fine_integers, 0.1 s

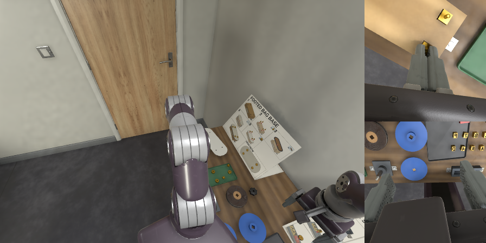R 349 33 341, 0 0 -100, 0 -100 0, 94. L 216 507 55, 29 6 -96, 20 -98 -1, 5. Base. Head 65 46. Camera -25 75 890, 29 62 -72, 90 -43 0
34870,3263,34091,31396,2,-21,9400,21559,50739,5529,-30576,-3060,-4579,470,0,0,0,11300,8066

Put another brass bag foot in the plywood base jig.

34860,3271,34098,31405,2,-12,9400,21554,50739,5502,-30570,-3056,-4574,2100,3,14,4,11300,8066
